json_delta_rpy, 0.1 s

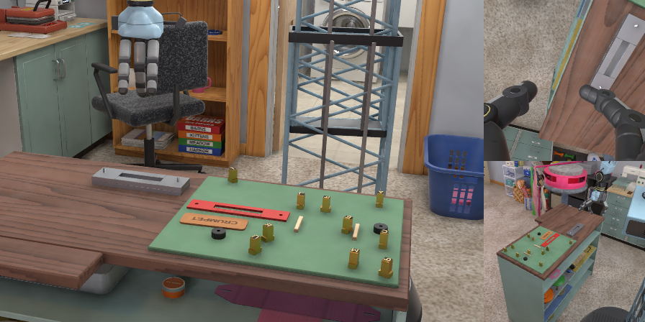R 409 -494 1001, 1 1 -100, 99 14 1, 55, tips 0 -48 176, 30 125 157, 0 30 178, -30 125 157. Camera 1850 -148 1359, -93 -7 -35, -9 100 3

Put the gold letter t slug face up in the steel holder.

{"arm": {"position": {"x": 2.2, "y": 8.4, "z": -3.1}, "rotation": {"roll": 0.0, "pitch": 0.0, "yaw": -5.7}, "grip": 0.26, "thumb": {"thumb_x": 0.0, "thumb_y": 3.4, "thumb_z": 0.0}, "middle": {"middle_x": 0.0, "middle_y": -0.9, "middle_z": 0.0}}}
